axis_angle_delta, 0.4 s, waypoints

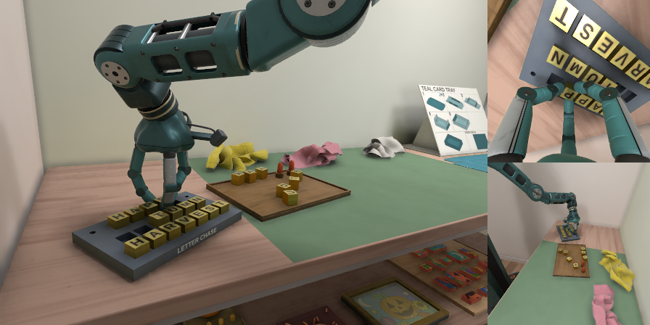R 549 136 37, 6 0 -100, -15 99 -1, 21, tips 0 -17 152, 16 10 153, -17 10 153. Camera 109 419 248, 64 -72 -26, -73 -68 6

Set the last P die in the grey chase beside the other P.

position: -0.1 0.0 -0.2; rotation: -0.12 0.78 -0.62 0.4; gripper: 2.2; thumb: 0.0 -0.1 0.0; index: 0.1 0.0 0.0; middle: -0.1 0.0 0.0
